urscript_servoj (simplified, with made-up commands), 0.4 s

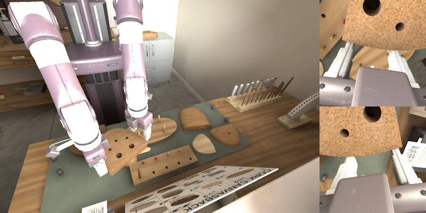R joints -15 82 -27 77 -1 48 -90, 575 -54 166, 0 -1 -100, 96 27 -1, 61. L joints -10 39 34 74 -2 33 -43, 494 114 165, -1 2 -100, -82 -57 -1, 61. Torso joints 859. Base. Camera 874 33 644, -70 29 -65, 36 93 4
right: servoj([-0.2635, 1.4232, -0.4626, 1.3517, -0.0177, 0.8315, -1.5724])
right: rq_move(90)
left: servoj([-0.1817, 0.6843, 0.5955, 1.2846, -0.0313, 0.5829, -0.7545])
left: rq_move(91)
set_torso([0.859])
set_base([0.000, 0.000, 0.0000])

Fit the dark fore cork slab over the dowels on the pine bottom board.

right: servoj([-0.3483, 1.3982, -0.4471, 1.3935, 0.0045, 0.7910, -1.7693])
right: rq_move(92)
left: servoj([-0.1767, 0.5219, 0.6995, 1.4779, -0.0122, 0.4450, -0.5038])
left: rq_move(92)
set_base([0.000, 0.000, 0.0004])
